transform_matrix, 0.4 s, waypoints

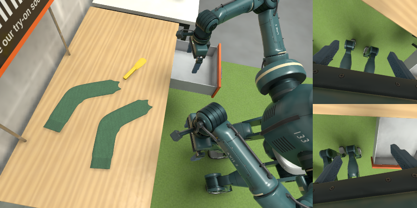R 396 -349 345, 0 0 -100, 0 -100 0, 110. L 478 28 357, 0 0 -100, 0 -100 0, 110. Base. Camera 682 214 1002, -13 -46 -88, -99 10 9
right matrix: 1.000 0.001 0.002 0.396 0.001 -1.000 -0.001 -0.349 0.002 0.001 -1.000 0.345; gripper: 0.110
left matrix: 1.000 0.001 0.002 0.478 0.001 -1.000 -0.001 0.028 0.002 0.001 -1.000 0.357; gripper: 0.110
base: 0.000 0.000 0.000

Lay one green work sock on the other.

right matrix: 1.000 0.001 0.000 0.398 0.001 -1.000 0.000 -0.350 0.000 0.000 -1.000 0.344
left matrix: 1.000 0.002 0.000 0.480 0.002 -1.000 -0.001 0.027 0.000 0.001 -1.000 0.356
base: 0.071 0.005 -0.112
